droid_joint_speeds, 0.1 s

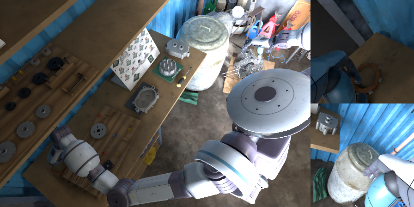R joints 62 140 -78 133 66 -11 48, 299 -654 151, 0 0 -100, 94 -35 0, 119, tips 21 -14 152, 30 130 154, 6 130 155. L joints 75 48 -30 68 18 -106 82, 779 677 49, -8 -3 -100, 2 -100 2, 13, tips 24 -34 132, 26 -80 133, 8 -54 90. Torso joints 447. Base. Camera 191 407 1185, 32 -29 -90, -75 -66 -5

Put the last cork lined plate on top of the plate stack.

[0.00, 0.00, 0.00, 0.00, 0.00, 0.00, 0.00, 0.00, 0.000, 0.000, 0.000, 0.000, 0.000, 0.000, 0.000, 0.000, 0.000, -0.02, 0.01, 0.00, 0.03, 0.03, 0.00, -0.05, 0.86, 0.000, 0.000, 0.000, 0.000, 0.000, 0.000, 0.000, 0.000, 0.000, 0.000, 0.000, 0.000, 0.00]
